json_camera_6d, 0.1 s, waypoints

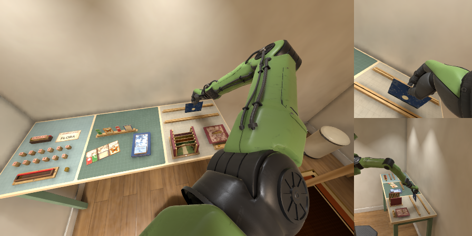R 114 -101 834, -18 59 79, -19 -80 56, 0, tips 15 40 124, 24 53 125, 5 53 125, -10 41 56. Base. Head -43 49. Camera 727, 0 -65 -76
{"arm": {"position": [0.114, -0.101, 0.834], "rotation": [-0.965, 0.054, -0.256, -0.194, -0.804, 0.562], "gripper": 0.000, "thumb": [0.015, 0.040, 0.124], "index": [0.024, 0.053, 0.125], "middle": [0.005, 0.053, 0.125], "ring": [-0.010, 0.041, 0.056]}, "base": [0.000, 0.000, 0.000], "head": [-0.754, 0.856]}

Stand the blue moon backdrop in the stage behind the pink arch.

{"arm": {"position": [0.114, -0.118, 0.814], "rotation": [-0.967, 0.056, -0.247, -0.191, -0.801, 0.567], "gripper": 0.000, "thumb": [0.017, 0.055, 0.118], "index": [0.022, 0.045, 0.122], "middle": [0.006, 0.046, 0.121], "ring": [-0.010, 0.041, 0.056]}, "base": [0.000, 0.000, 0.000], "head": [-0.749, 0.857]}
